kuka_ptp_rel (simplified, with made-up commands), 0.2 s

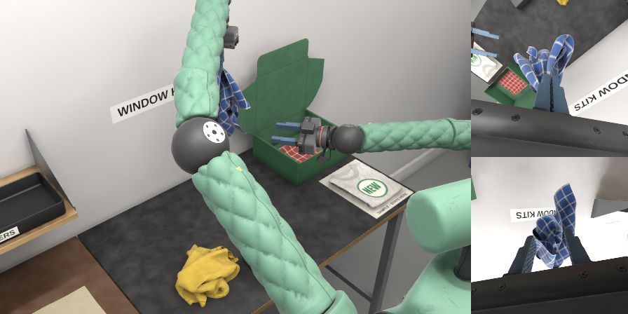R joints 85 62 -76 131 24 -38 54, 755 -153 344, 84 54 -9, -54 80 -26, 45. L joints 127 9 -105 54 125 -104 -10, 884 -33 550, 0 0 -100, 82 58 0, 2. Torso joints 556. Base. Camera -197 761 1223, 63 -50 -59, -63 -78 -2

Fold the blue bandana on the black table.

R: PTP_REL {A1 -2.39, A2 -1.85, A3 1.46, A4 -0.81, A5 -6.07, A6 0.33, A7 0.97}
L: PTP_REL {A1 0.03, A2 0.00, A3 0.01, A4 0.05, A5 0.01, A6 0.01, A7 0.04}
L: GRIP(0.0)
